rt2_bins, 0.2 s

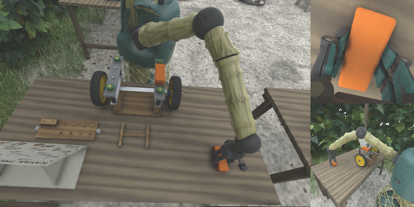R 852 -554 26, 0 -1 -100, -81 -58 0, 51. Base. Camera 653 -945 768, -29 50 -82, 81 59 8

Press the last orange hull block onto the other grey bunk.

0 128 128 128 128 128 128 179 128 128 128
